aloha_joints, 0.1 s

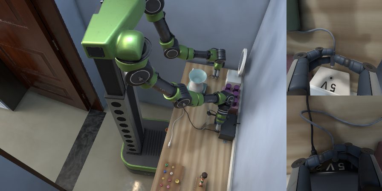R joints -26 26 39 -31 -92 -52, 498 -70 849, -6 0 -100, 11 99 0, 1, tips 0 -8 124, 12 9 129, -12 12 131. L joints 13 9 66 -25 -66 -105, 490 329 847, -4 -25 -97, 18 95 -25, 2, tips 0 7 123, 12 -10 130, -12 -13 130. Torso joints 828. Base. Camera 282 -830 2318, -17 53 -83, 98 16 -10
[0.231, 0.158, 1.152, -0.440, -1.150, -1.835, 0.02, 0.000, 0.007, 0.123, 0.012, -0.010, 0.130, -0.012, -0.013, 0.130, -0.459, 0.451, 0.686, -0.540, -1.605, -0.910, 0.01, 0.000, -0.008, 0.124, 0.012, 0.009, 0.129, -0.012, 0.012, 0.131, 0.828, 0.000, 0.000, 0.000]

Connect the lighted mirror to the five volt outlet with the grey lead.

[0.229, 0.162, 1.144, -0.441, -1.150, -1.832, 0.00, 0.000, -0.006, 0.114, 0.012, 0.006, 0.119, -0.012, 0.004, 0.119, -0.448, 0.477, 0.654, -0.544, -1.586, -0.908, 0.00, 0.000, 0.007, 0.113, 0.012, -0.008, 0.119, -0.012, -0.008, 0.118, 0.828, 0.000, 0.000, 0.000]
